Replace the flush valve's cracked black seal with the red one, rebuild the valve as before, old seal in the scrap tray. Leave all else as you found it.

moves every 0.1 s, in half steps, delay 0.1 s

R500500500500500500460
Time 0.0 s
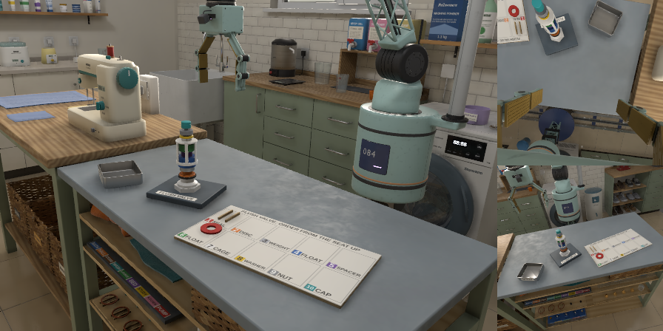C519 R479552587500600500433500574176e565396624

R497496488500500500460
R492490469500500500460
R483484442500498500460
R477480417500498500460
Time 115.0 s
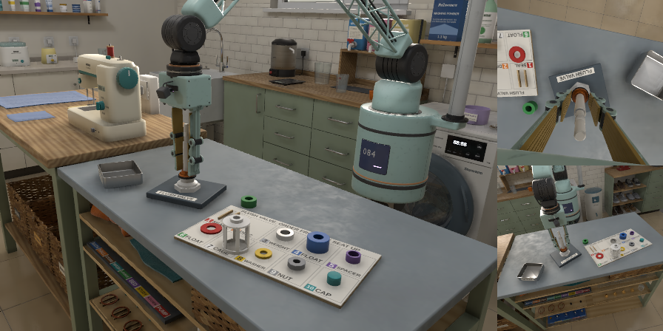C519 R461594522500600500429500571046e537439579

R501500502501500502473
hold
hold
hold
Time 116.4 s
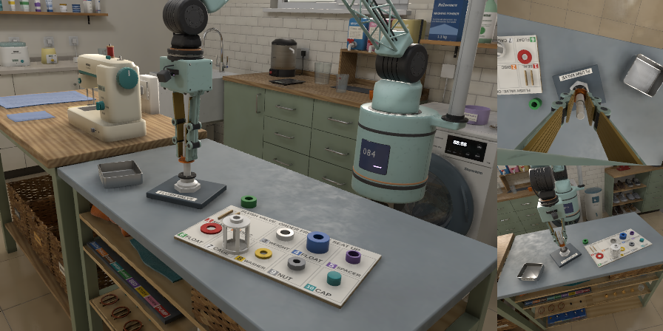C519 R461583523499600500429499571028e541433581

R499424498
R499426498
R502424499
R502426499
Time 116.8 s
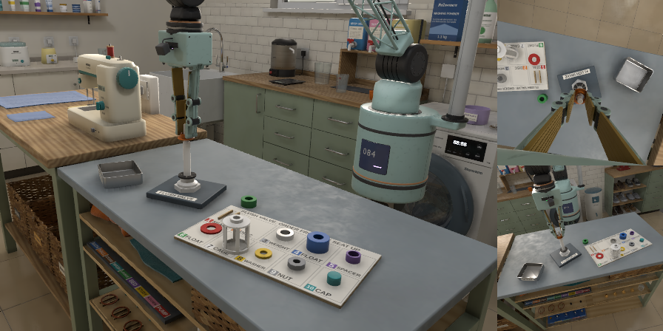C519 R461567522499600500429499571028e545426584

R509428492
R518436481
R542458455
R564484434
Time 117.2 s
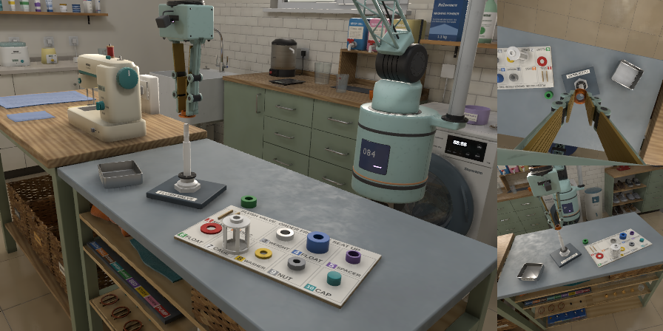C519 R463552521499600500429499571028e550421586

R575520422
R574544423
R565566431
R562578438496500498500
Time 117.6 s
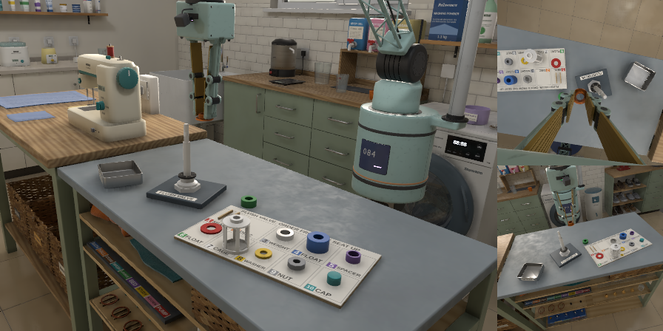C519 R477554506499600502429498571028e557421578

R559582440
R559584440
R559582440
R560582439
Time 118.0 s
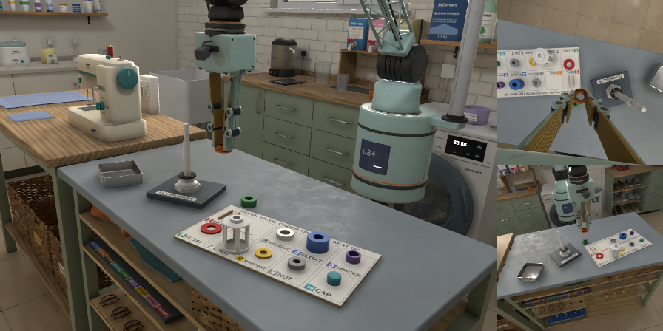C519 R489570493499600501430499571028e559427568

R560582439
R559582440
R553588446
R544590454
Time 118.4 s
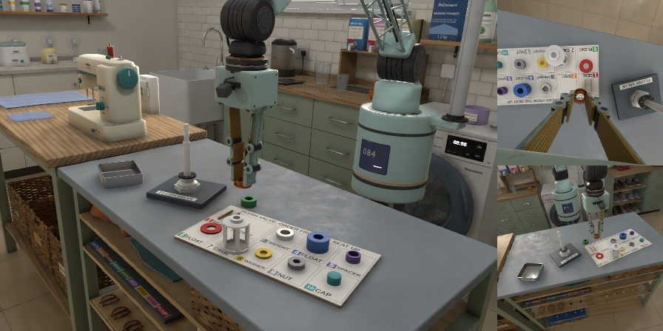C519 R501587481500600501429499571028e562436556

R528582470
R513566487
R503544498
R500528500
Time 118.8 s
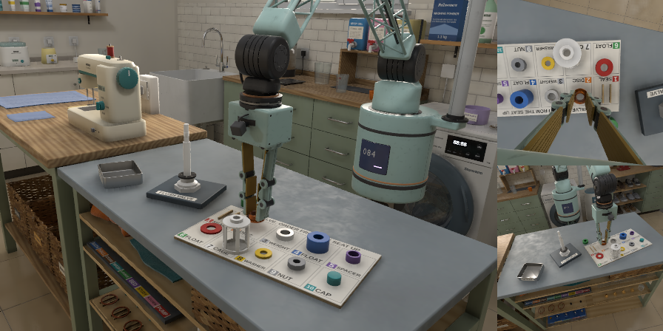C519 R508604474500600501429499571028e562445547

R500512500
hold
hold
hold
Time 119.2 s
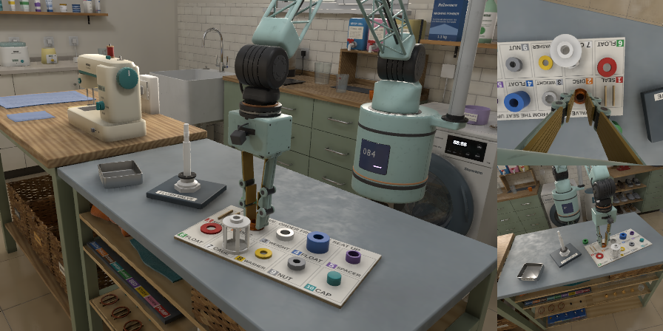C519 R508608474500600500429500571028e561447547

R500502500500500500511
hold
hold
hold
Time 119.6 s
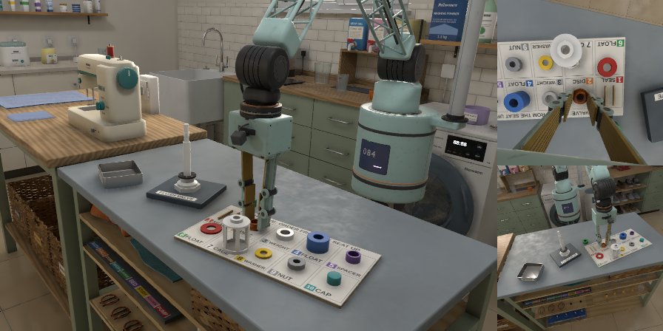C519 R508608474499600500429500571039e562447546

R500486500
R500464500
R492436510500500500526
R476416525
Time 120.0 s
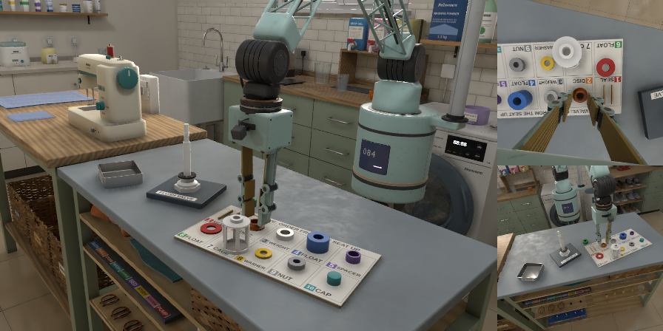C519 R508603474499600500429500571042e562445547

R458408542
R447410554
R442416557
R441418560
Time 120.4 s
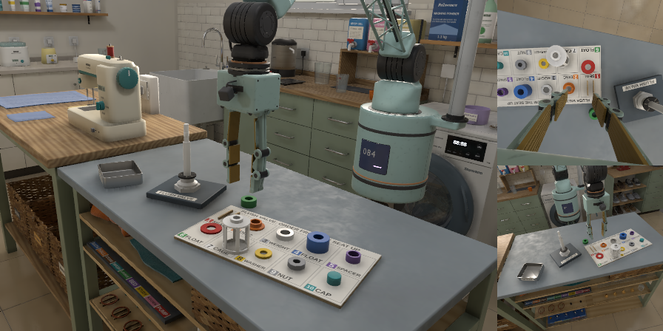C519 R499585483499600499429500571065e562434557

R443418559
R443416559
R440418558
R438422562
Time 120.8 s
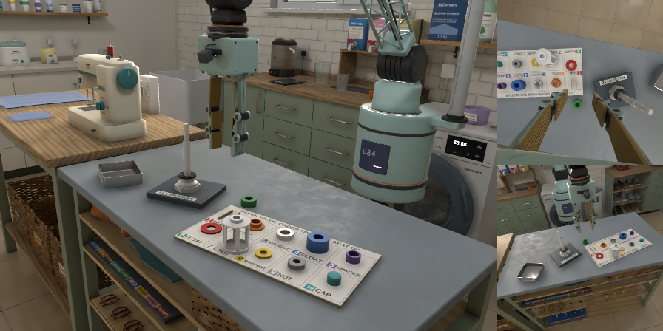C519 R488568495500600499429500571065e559426569

R432436568
R428454573
R422474578
R420488582
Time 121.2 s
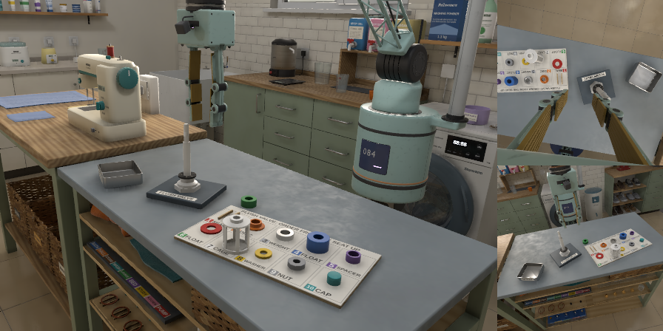C519 R474555510500600499429500571065e556421579

R431504569
R453522545
R478526521
R494518506
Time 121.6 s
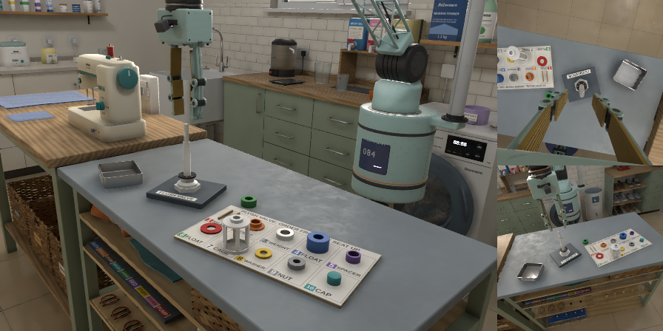C519 R462557522501600499429501571065e548423587

hold
R502500499
hold
R500512500
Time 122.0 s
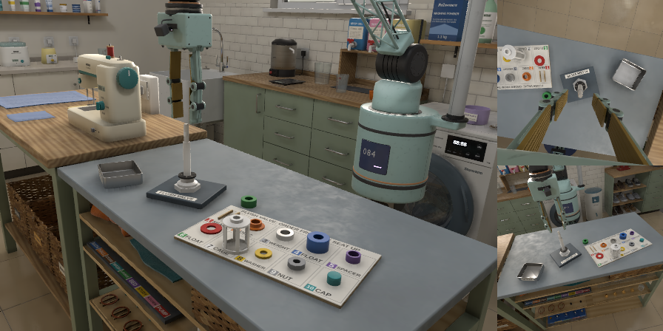C519 R461558522500600500429500571065e547424586

R500530500
R500554500
R498572501
R500580500
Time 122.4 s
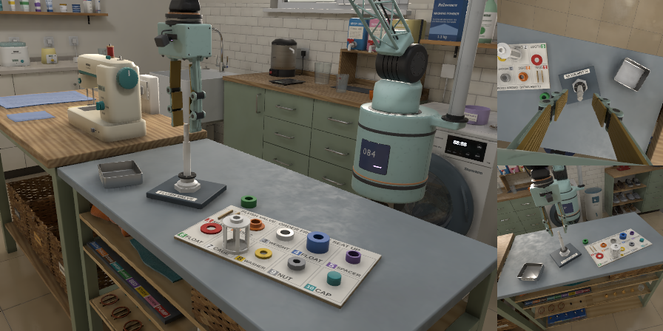C519 R461566522500600500429500571065e546426585

R500584500
R500584500
R500584500
R500580500
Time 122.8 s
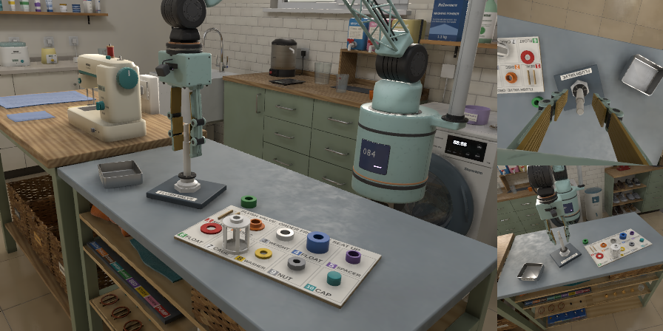C519 R461583523500600501429500571065e541433581

R500566500
R500550500
R500534500
R500520500
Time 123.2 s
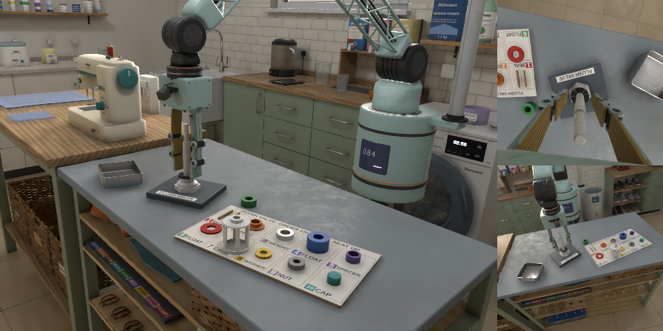C519 R461596522500600500429500571065e537439578

hold
hold
hold
R500500500500500500471
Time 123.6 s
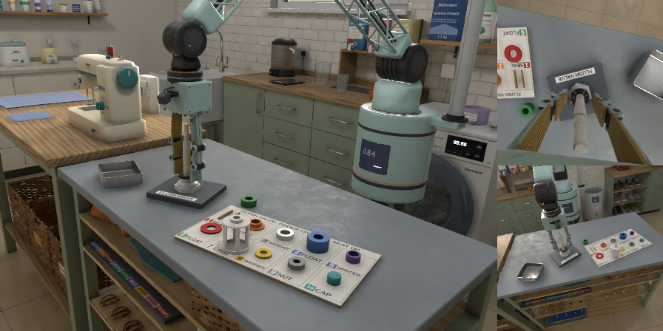C519 R461598522500600500429500571065e536441578

R500500500
hold
hold
hold
hold
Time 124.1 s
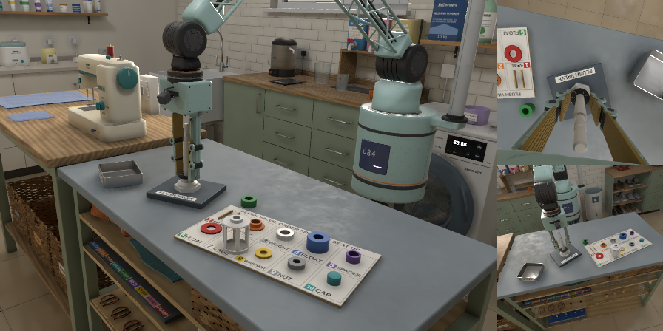C519 R461598522500600500429500571045e536440578

hold
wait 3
R500480500
R500458500
R500438500
